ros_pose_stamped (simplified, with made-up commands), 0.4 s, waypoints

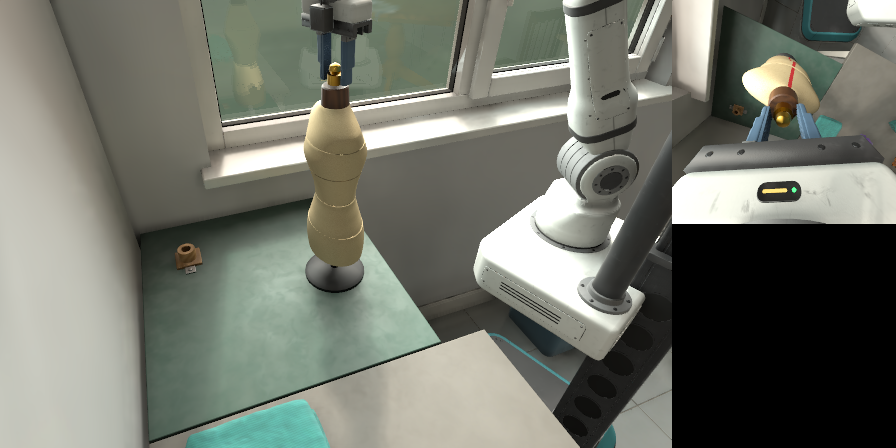R 398 392 468, 0 0 -100, -99 -12 0, 36. Base. Camera -158 886 721, 59 -53 -61, -66 -75 0
pose: {position: {x: 0.3981, y: 0.3924, z: 0.4684}, orientation: {x: 0.748, y: -0.663, z: 0.001, w: 0.000}}
gripper: {position: 0.0365}
base: {forward: 0.0000, left: 0.0000, turn_left: 0.000}

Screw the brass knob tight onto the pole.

pose: {position: {x: 0.3976, y: 0.3917, z: 0.4688}, orientation: {x: 0.963, y: -0.269, z: 0.001, w: 0.000}}
base: {forward: -0.0002, left: 0.0000, turn_left: 0.000}
